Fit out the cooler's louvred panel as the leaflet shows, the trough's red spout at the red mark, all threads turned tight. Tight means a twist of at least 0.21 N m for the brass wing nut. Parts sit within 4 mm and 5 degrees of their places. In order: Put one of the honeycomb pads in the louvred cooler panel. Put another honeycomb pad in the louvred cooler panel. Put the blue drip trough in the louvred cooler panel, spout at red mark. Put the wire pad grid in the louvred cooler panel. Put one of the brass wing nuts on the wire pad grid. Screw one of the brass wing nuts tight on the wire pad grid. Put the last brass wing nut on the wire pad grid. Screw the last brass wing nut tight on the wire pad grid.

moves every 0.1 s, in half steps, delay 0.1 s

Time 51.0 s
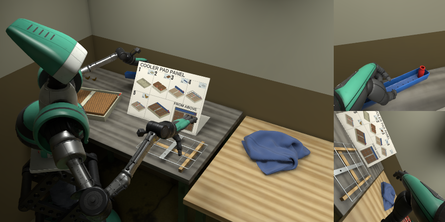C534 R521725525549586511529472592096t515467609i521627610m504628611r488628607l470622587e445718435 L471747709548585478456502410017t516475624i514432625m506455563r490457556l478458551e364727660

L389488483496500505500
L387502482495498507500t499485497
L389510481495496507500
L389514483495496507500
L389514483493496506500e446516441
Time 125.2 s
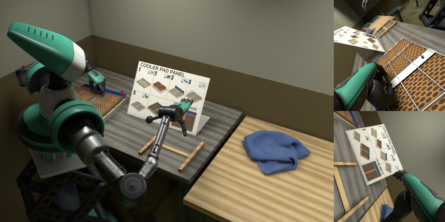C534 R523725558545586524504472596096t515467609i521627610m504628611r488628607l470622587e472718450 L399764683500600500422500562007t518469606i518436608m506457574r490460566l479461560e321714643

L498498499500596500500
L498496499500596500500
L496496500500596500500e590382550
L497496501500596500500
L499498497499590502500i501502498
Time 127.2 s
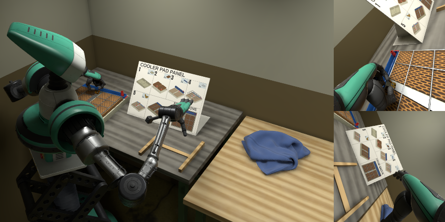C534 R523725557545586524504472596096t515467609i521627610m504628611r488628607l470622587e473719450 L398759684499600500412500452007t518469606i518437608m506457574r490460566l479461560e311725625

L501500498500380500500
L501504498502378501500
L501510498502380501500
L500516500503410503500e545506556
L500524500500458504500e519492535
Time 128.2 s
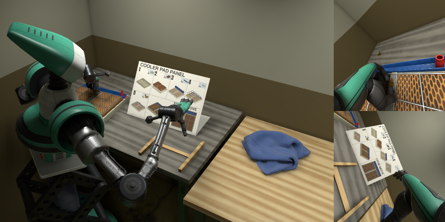C534 R523725557545586524504472596096t515467609i521627610m504628611r488628607l470622587e473719450 L398764683500600500510500401007t518469606i518437608m506457574r490460566l479461560e321733630

L502502501500540500500
L502502501500576500500
L500500500500594500500
L500498500500598500500e456466468
L500500500500600500500
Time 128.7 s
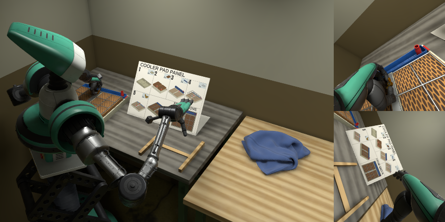C534 R523725557545586524504472596096t515467609i521627610m504628611r488628607l470622587e473719450 L398764683499600500457500410008t518469606i518436608m506457574r490460566l479461560e314730623

L502500501499600497500
L502498501499598497500
L502498501499598497500i500501500
L503498499499598497500
L503498499501598498500
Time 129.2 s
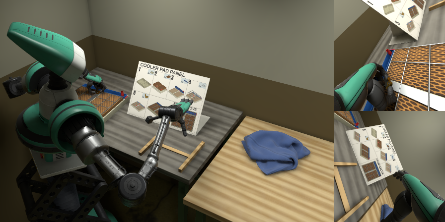C534 R523725557545586524504472596096t515467609i521627610m504628611r488628607l470622587e472718450 L398764684499600500403499478008t518469607i518436608m506457574r490460566l479461560e310721627

L501498498500598500500i500502500
L501498498500598500500
L499498497500598500500
L499498497500596500500
L498498499499596502500i500501499e561424571
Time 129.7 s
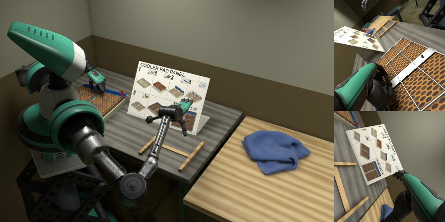C534 R523725558545586524504472596096t515467609i521627610m504628611r488628607l470622587e472718450 L399764683500600500422500563008t518469606i518437608m506457574r490460566l479461560e321714643

L498496499499596502500
L496496499500596500500
L496496500500596500500e588386549
L498498499500598500500
L501500498499592502500
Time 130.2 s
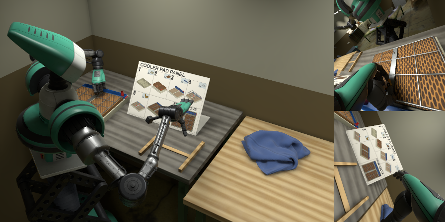C534 R523725557545586524504472596096t515467609i521627610m504628611r488628607l470622587e473719450 L399764683500600501500499600008t518469606i518436608m506457574r490460566l479461560e340688660

L500498500498558499500
L498498499498512499500
L497498501501452498500i501502499
L497496503503406499500
L499492502500390500500e393612461
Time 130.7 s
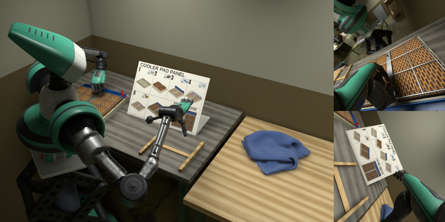C534 R523725557545586524504472596096t515467609i521627610m504628611r488628607l470622587e473719450 L399764683500600501510499599007t518469606i518437608m506457574r490460566l479461560e348682662

L503488497499392497500i500501499e401636445
L503484497501390498500i499499500e416628429
L499482502500382500500e428606421
L502484501500380500500e436582415
L498494499500378500500e440562411
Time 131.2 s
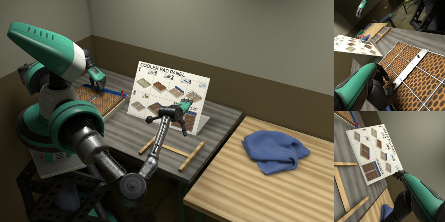C534 R523725557545586524504472596096t515467609i521627610m504628611r488628607l470622587e472719450 L399760683500600500419500558007t518469606i518437607m506457574r490460566l479461560e323712646

L498500499500378500500
L498500499500378500500
L500500500501382498500e477540431
L501500498503384499500e497548445
L503500497502382501500
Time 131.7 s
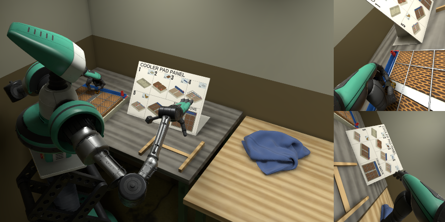C534 R523725557545586524504472596096t515467609i521627610m504628611r488628607l470622587e473719450 L397759684500600500412500453007t518469606i518437607m506457574r490460566l479461560e311725625

L503500497502380501500
L501504498502380501500
L501510498502380501500
L500518500501408503500e545504556
L500524500501456503500e519490533
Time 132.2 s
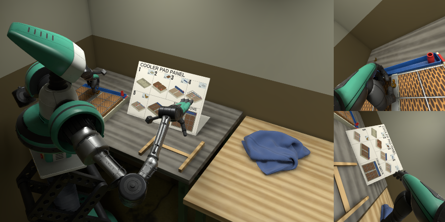C534 R523725557545586524504472596096t515467609i521627610m504628611r488628607l470622587e473719450 L398761683501600500506500400007t518469606i518437607m506457574r490460566l479461560e321734629

L498522499e502490511
L499512497
hold
hold
L500500500499508502500
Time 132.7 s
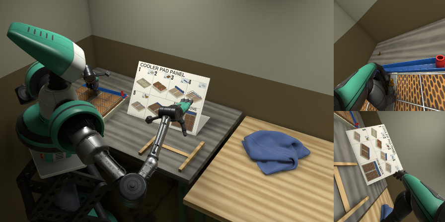C534 R523725557545586524504472596096t515467609i521627610m504628611r488628607l470622587e473719450 L398764683500600501511501401007t518469606i518437607m506457574r490460566l479461560e321733630

L500502500497540501500
L503502499498576499500
L501500498500594500500
L500498500500598500500
L501500503501598498500e466462487
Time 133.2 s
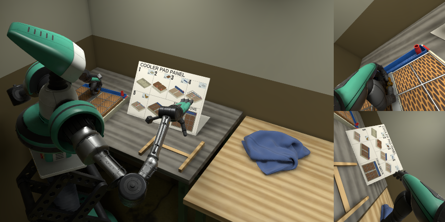C534 R523725557545586524504472596096t515467609i521627610m504628611r488628607l470622587e473719450 L398764683499600500457499410007t518469606i518437607m506457574r490460566l479461560e314730624

L502500501499598497500
L502498501499600497500
L502498501499600497500i500501501
L503498499501598498500
L503498499501596498500i500501500
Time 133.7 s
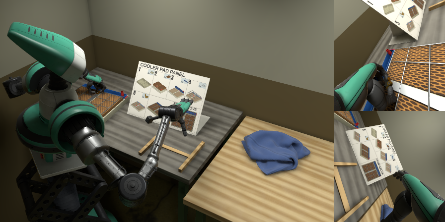C534 R523725558545586524504472596096t515467609i521627610m504628611r488628607l470622587e473719450 L398764684499600500403499478008t518469607i518436608m506457574r490460566l479461560e310721627

L501498498500598500500
L501498498500598500500
L499498497498598499500
L499498497499598502500e556438573
L499498497500596500500
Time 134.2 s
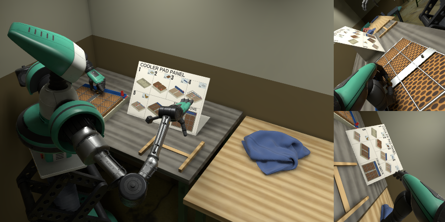C534 R523725558545586524504472596096t515467609i521627610m504628611r488628607l470622587e473719450 L399764683500600500422500563008t518469606i518436608m506457574r490460566l479461560e321714643

L498498499500596500500
L496498500500596500500
L496496500500596500500e590384550
L498496499499596502500i501502499
L499498497499592502500
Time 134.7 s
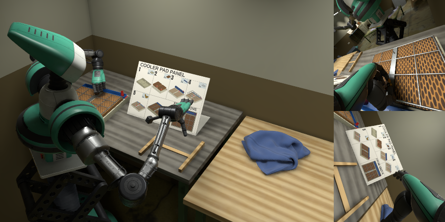C534 R523725557545586524504472596096t515467609i521627610m504628611r488628607l470622587e473719450 L399764683500600500500500600008t518469606i517436609m506457574r490460566l479461560e340688660

L499500497500558500500i501502498
L498500499500514500500i500502498
L499498502501454498500
L499496504501406498500
L499492502501388498500e390614464
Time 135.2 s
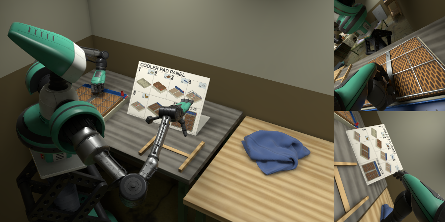C534 R523725557545586524504472596096t515467609i521627610m504628611r488628607l470622587e473719450 L399764683500600501511499599007t518469606i518438607m506457574r490460566l479461560e348682662

L503488499499392497500i500499501e397640443
L500482500500390500500e414630428
L503480499500384500500e428606421
L502486501500378500500e433582412
L499496502500378500500e440562411
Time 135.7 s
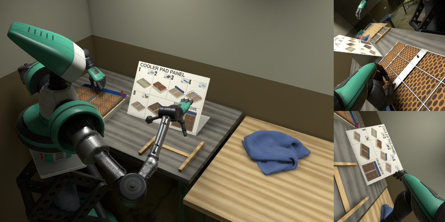C534 R523725557545586524504472596096t515467609i521627610m504628611r488628607l470622587e473719450 L399760683500600500419500559007t518469606i518437608m506457574r490460566l479461560e324712647

L498500499501378498500
L498502499500378500500
L501498498502380501500e475538431
L501500498502384501500e495544447
L501500498503384499500
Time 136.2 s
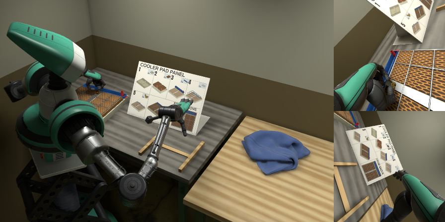C534 R523725557545586524504472596096t515467609i521627610m504628611r488628607l470622587e472718450 L397759684499600500412499452007t518469606i518437608m506457574r490460566l479461560e312725625

L501500498502380501500
L501504496502378501500
L501510498502378501500
L501516498502410501500e545506556
L500524500501458503500e517490534
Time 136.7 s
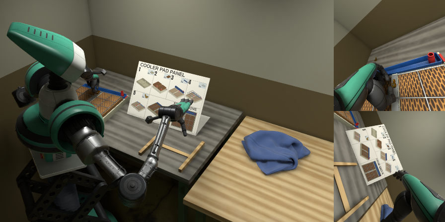C534 R523725557545586524504472596096t515467609i521627610m504628611r488628607l470622587e472718450 L397761683502600500501500400007t518469606i518437608m506457574r490460566l479461560e319734626

L500524500
hold
hold
hold
L501500498499506502500
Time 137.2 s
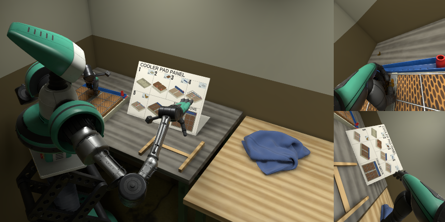C534 R523725557545586524504472596096t515467609i521627610m504628611r488628607l470622587e473719450 L397764683500600500511500401007t518469606i518437608m506457574r490460566l479461560e321733630

L501502498499540502500
L502502501498578499500
L500500500498594499500
L500498500501598498500e456466468
L502500501501598498500
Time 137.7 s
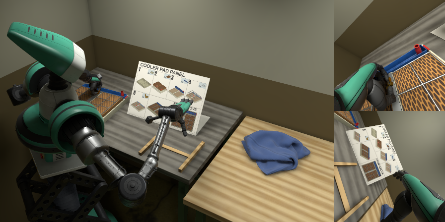C534 R523725557545586524504472596096t515467609i521627610m504628611r488628607l470622587e473719450 L398765683499600499457499410007t518469606i518437608m506457574r490460566l479461560e314730624

L502500501501598498500
L502498501499598497500
L502498501499598497500
L502498501500598500500i500501500
L503498499500598500500
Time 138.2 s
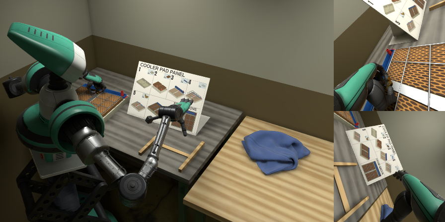C534 R523725558545586524504472596096t515467609i521627610m504628611r488628607l470622587e473719450 L398765684499600500403499477008t518469606i518436608m506457574r490460566l479461560e310721627

L501498498498598499500
L501498498498598499500
L499498497500598500500
L499498497500598500500i500502499
L499498497500598500500e560426568
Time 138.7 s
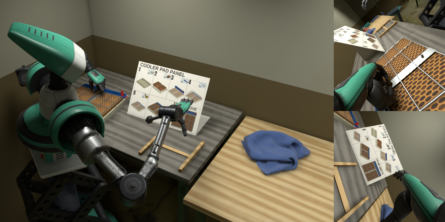C534 R523725558545586524504472596096t515467609i521627610m504628611r488628607l470622587e473719450 L399765683500600500422500562008t518469606i518436608m506457574r490460566l479461560e321714644

L498498499500596500500
L496496499500596500500
L496496500500596500500e588386549
L497498501500596500500
L499500497499590502500
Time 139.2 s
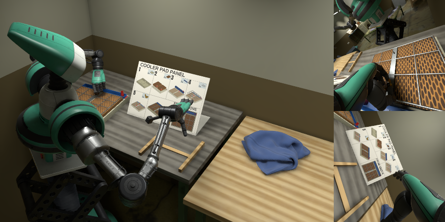C534 R523725557545586524504472596096t515467609i521627610m504628611r488628607l470622587e473719450 L399764683500600501500499600008t518469606i518436608m506457574r490460566l479461560e340688660

L499498497497558501500
L498500499498514499500
L499498502501454498500
L499496504503406499500
L499490502501388498500e388614461
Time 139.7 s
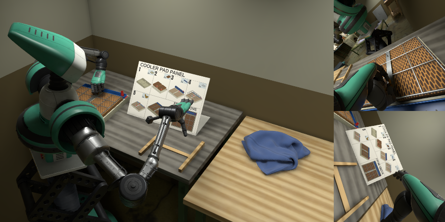C534 R523725557545586524504472596096t515467609i521627610m504628611r488628607l470622587e473719450 L399764683500600500511500599007t518469606i518437608m506457574r490460566l479461560e348682662

L503488499501388498500i500499500e394642440
L503484499500386500500i500499500e413632426
L503482499500380500500e426606418
L500488500500378500500e433580412
L497494501500378500500e440560411
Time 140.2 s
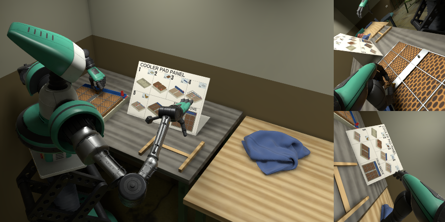C534 R523725557544586524504472596096t515467609i521627610m504628611r488628607l470622587e472719450 L399760683500600500417499556007t518469606i518437608m506457574r490460566l479461560e323713646

L497498501501378498500
L498500499501378498500
L501500498501382498500e477538431
L501500496500384500500e498544450
L503500497502382501500
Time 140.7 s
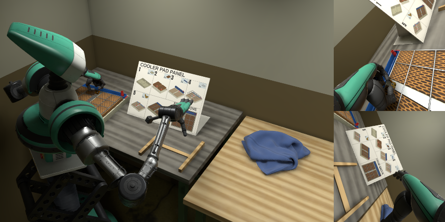C534 R523725557545586524504472596096t515467609i521627610m504628611r488628607l470622587e473719450 L397760684500600500413500451007t518469606i518437608m506457574r490460566l479461560e311725625

L501500498502380501500
L501504498502380501500
L501510498501380503500
L500518500501414503500e543502555
L500526500501462503500e515490529
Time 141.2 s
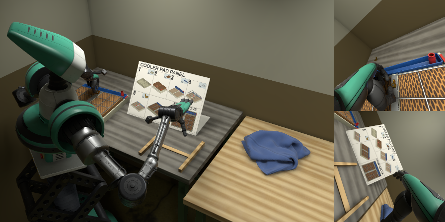C534 R523725557545586524504472596096t515467609i521627610m504628611r488628607l470622587e473719450 L398761683501600500502500400007t518469606i518437608m506457574r490460566l479461560e319734627

L499524497
hold
hold
hold
L502500501499540502500
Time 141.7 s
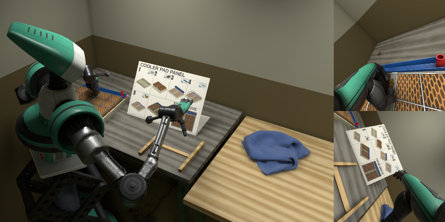C534 R523725557545586524504472596096t515467609i521627610m504628611r488628607l470622587e473719450 L397765683500600500510500401007t518469606i518437608m506457574r490460566l479461560e321733630

L502502501497580501500
L500500500498596499500
L500498500501596498500e455468466
L502500501501596498500
L501500503501598498500
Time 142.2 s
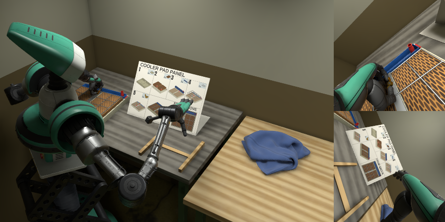C534 R523725557545586524504472596096t515467609i521627610m504628611r488628607l470622587e473719450 L398765683499600500442499418008t518469607i518436608m506457574r490460566l479461560e312728622

L502500501501598498500t499500500
L502498501499598497500
L502498501498598499500i500501500
L502498501500596500500
L501498498501596498500i500502500
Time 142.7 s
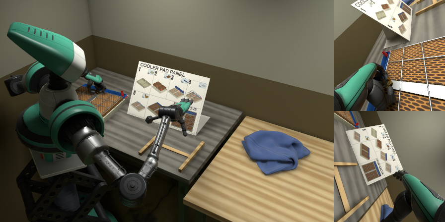C534 R523725558545586524504472596096t515467609i521627610m504628611r488628607l470622587e473719450 L398765684499600500400499494008t518469607i518436608m506457574r490460566l479461560e311719629

L501498498498596499500
L499498497500598500500
L499498497500596500500t498500499
L498498499500586500500t497499499i500503499e551436562
L498498499500574500500
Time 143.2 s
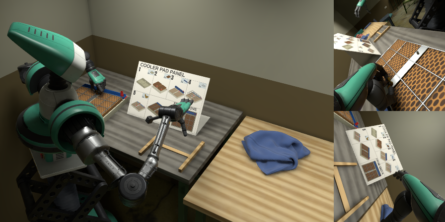C534 R523725558545586524504472596096t515467609i521627610m504628611r488628607l470622587e473719450 L399765683500600500431500573010t520470607i517435609m506457574r490460566l479461560e323711647

L496498499500564500500i501504498
L496498499499556502500t496497498i501505497
L498498499500544500500t499498499i501504498
L498498499500532500500t501500500
L498500499500518500500
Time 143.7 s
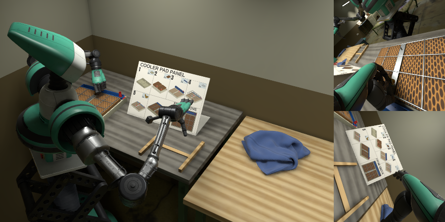C534 R523725557545586524504472596096t515467609i521627610m504628611r488628607l470622587e473719450 L399764683500600500475500597006t516468606i518438607m506457574r490460566l479461560e335695657

hold
Li500501499
Li500500499
L498500499500504500500
L498500499500530500500
L498500499500558500500i500500501
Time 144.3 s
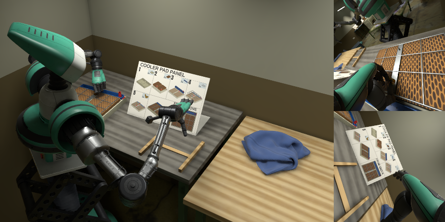C534 R523725557545586524504472596096t515467609i521627610m504628611r488628607l470622587e473719450 L399765683500600500482500598007t517469606i518438607m506457574r490460566l479461560e338691659

L500498500500572500500
L499498497500568500500i500500501
L498500499500542500500
L498500499500508500500
L497498501502454501500i500499500
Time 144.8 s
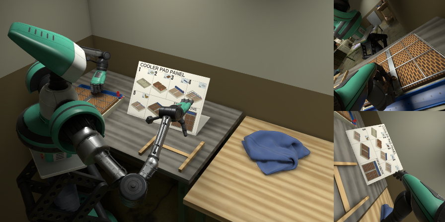C534 R523725557545586524504472596096t515467609i521627610m504628611r488628607l470622587e473719450 L399765682500600500533500594007t517469606i518438608m506457574r490460566l479461560e350681662

L499496504503406499500
L499490502501388498500
L503486499499392497500e399636444
L505484498499390497500e418624430
L500482500500384500500e426600420
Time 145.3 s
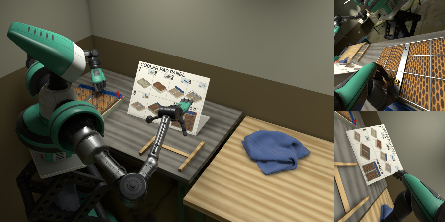C534 R523725558545586524504472596096t515467609i521627610m504628611r488628607l470622587e473719450 L399763683501600500461500592008t517469606i518437608m506457574r490460566l479461560e331701655

L500486500500380500500e434580415
L497494501500378500500e440562411
L499498502500378500500
L500500500500378500500
L499500497502380501500e476540429
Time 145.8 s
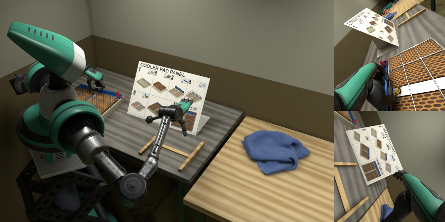C534 R523725557545586524504472596096t515467609i521627610m504628611r488628607l470622587e473719450 L398760684499600500400499494008t517469606i518437608m506457574r490460566l479461560e312722629

L501500496503384499500e494548442
L503500499503384499500
L501500498500380500500
L501504498502378501500
L501510498501378503500
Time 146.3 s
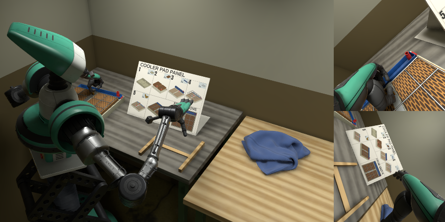C534 R523725557545586524504472596096t515467609i521627610m504628611r488628607l470622587e473719450 L397760683500600499449500414008t517469606i518437608m506457574r490460566l479461560e313731621

L500516500501410503500e545506556
L500524500501458503500e518492532
L498522499e502490511
L499510497
hold
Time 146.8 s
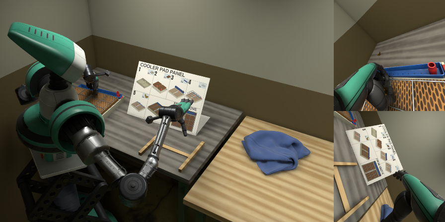C534 R523725558545586524504472596096t515467609i521627610m504628611r488628607l470622587e473719450 L397764683501600500511500401008t517469606i518437608m506457574r490460566l479461560e321733630

hold
hold
L500490500
L498480499
L500474500
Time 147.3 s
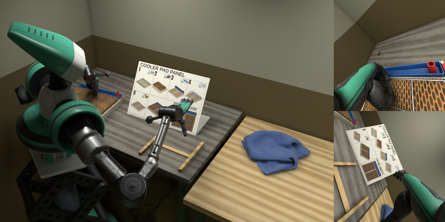C534 R523725557545586524504472596096t515467609i521627610m504628611r488628607l470622587e473719450 L397764683500600500510500401008t517469606i518437608m506457574r490460566l479461560e321733630

L500476500500504500500
L496486499500534500500
L490496498500568500500
L486500497500582500500
L484500496500586500500
